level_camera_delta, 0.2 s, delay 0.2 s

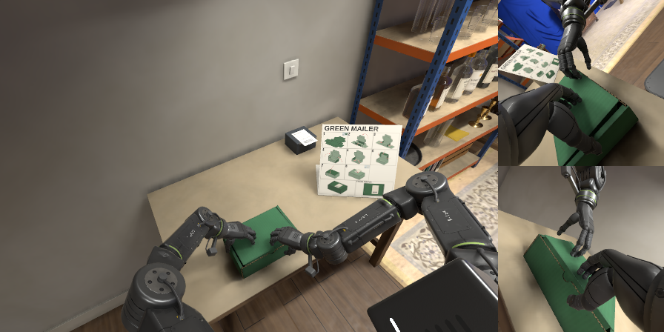R 41 801 457, -31 93 21, -77 -38 52, 39, tips 12 14 104, 17 65 105, 3 65 105, -11 66 102, -23 67 92. L -89 797 466, 2 100 0, -94 2 -33, 77, tips 12 5 104, 17 -82 105, 3 -86 105, -11 -85 103, -23 -84 88. Base. Camera 1672, -5 68 73, 100 8 0

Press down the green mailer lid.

R501519502500500500501t500500500i500500500m500500500r500500500l500500500 L475459486499501502499t501500500i500500500m500501501r500500500l500500500
